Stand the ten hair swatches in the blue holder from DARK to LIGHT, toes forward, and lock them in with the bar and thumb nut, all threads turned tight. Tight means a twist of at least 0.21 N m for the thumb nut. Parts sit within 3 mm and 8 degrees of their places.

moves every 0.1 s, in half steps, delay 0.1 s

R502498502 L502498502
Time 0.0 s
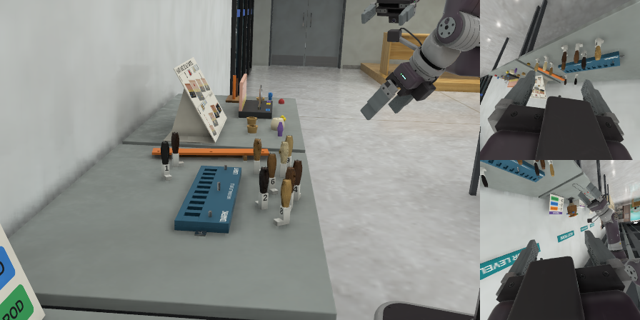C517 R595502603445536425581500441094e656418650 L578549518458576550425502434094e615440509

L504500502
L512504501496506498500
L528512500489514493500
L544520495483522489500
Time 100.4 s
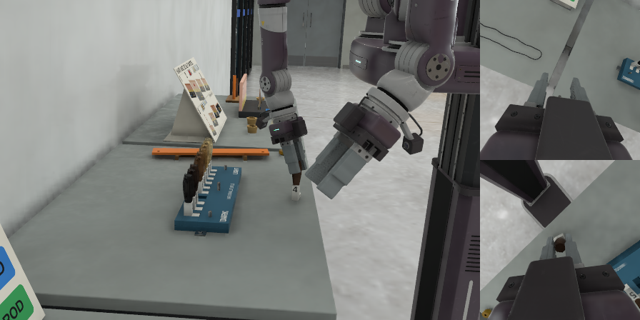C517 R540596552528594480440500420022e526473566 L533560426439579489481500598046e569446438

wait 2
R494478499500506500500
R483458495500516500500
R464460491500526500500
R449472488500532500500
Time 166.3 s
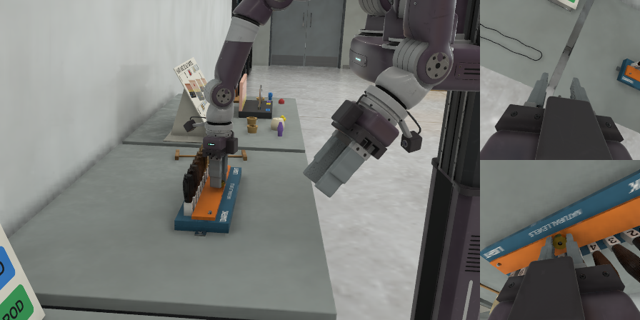C517 R489606551500600500441500420026e520487563 L532559425440579489481500598046e568445434

R502498498500608500500
R502498498502608500500
R499498496502610500500
R499498496500608500500
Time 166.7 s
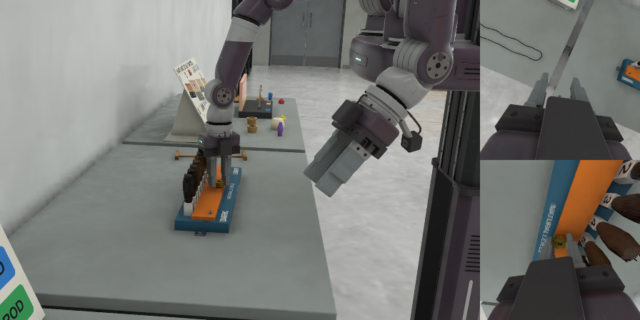C517 R489606551500600500403500476026e520487563 L532559425440579489481500598046e568445434

R499498496500608500500
R499498496500610502500
R497498496500610502500
R497498496498608502500
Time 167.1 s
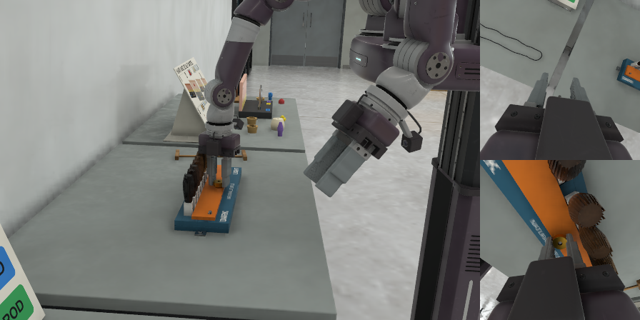C517 R490606551501600501415500553026e520487563 L532560425440579489481500598046e568445434

R497498496498608502500
R497498496498608502500
R495496497500608502500
R495496497500608502500
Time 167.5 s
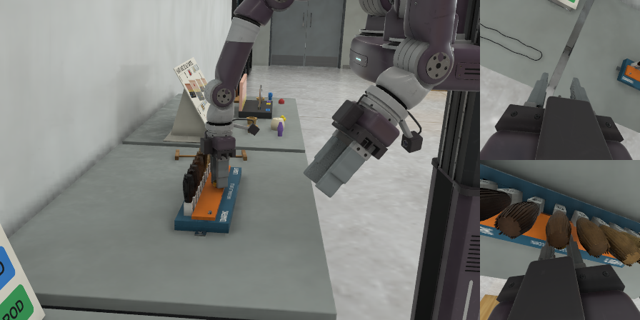C517 R490606551501600500478500597026e520487563 L532560425440579489481500598046e568445434

R496496499501608504500
R496496499501610504500
R496496499500610502500
R496496499500608502500
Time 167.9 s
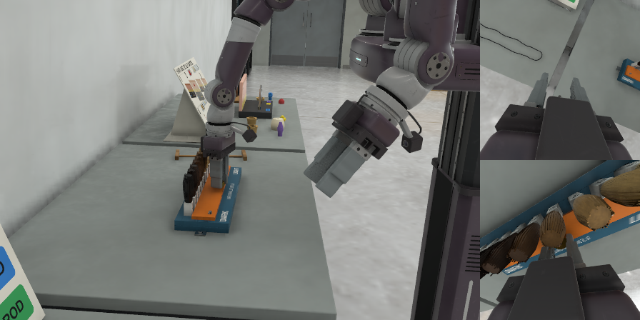C517 R490606550501600500562500578026e521487563 L532560425440579489481500598046e568445434

R496496501502608502500
R496496501502608502500
R498496500502608502500
R498496500500584502500
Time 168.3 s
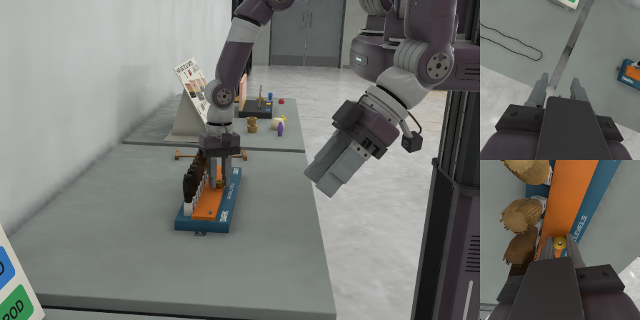C517 R490606550500600500598500520026e521487563 L532560425440579489481500598046e568445434

R498496500500542502500
R498496500500514502500
hold
hold
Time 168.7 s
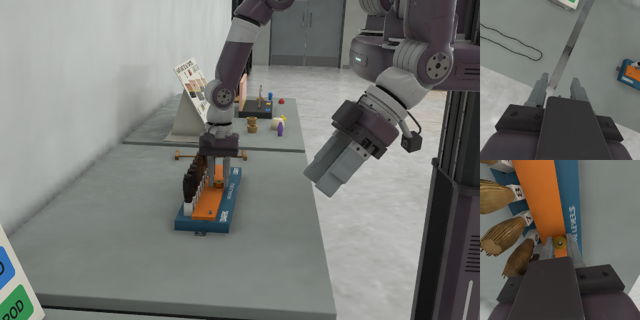C517 R489606550500600500600500492026e521487563 L532560425440579489481500598046e568445434

R498496502500520502500
R498496502500536502500
R498496502500528502500
hold
